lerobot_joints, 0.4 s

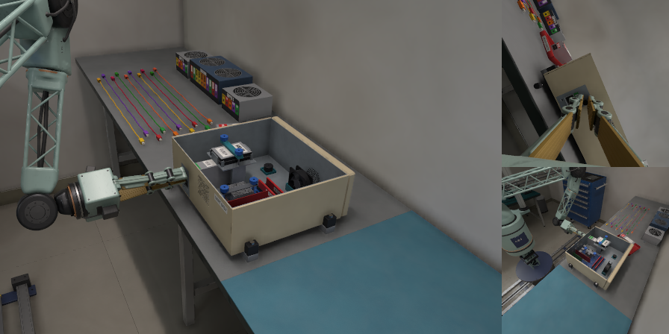R joints -57 73 138 -120 106 -31, 603 360 892, 100 0 -1, 1 -53 85, 13. Torso joints 149. Base. Camera 282 -554 1512, 44 73 -52, 87 -49 5
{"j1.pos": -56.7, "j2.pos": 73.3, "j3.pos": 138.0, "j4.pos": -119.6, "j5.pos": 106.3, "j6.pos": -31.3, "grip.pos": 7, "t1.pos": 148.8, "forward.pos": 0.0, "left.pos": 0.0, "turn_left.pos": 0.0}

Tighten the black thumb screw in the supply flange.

{"j1.pos": -56.7, "j2.pos": 73.6, "j3.pos": 137.9, "j4.pos": -119.4, "j5.pos": 106.7, "j6.pos": 6.6, "grip.pos": 4, "t1.pos": 148.9, "forward.pos": 0.0, "left.pos": 0.1, "turn_left.pos": 0.0}
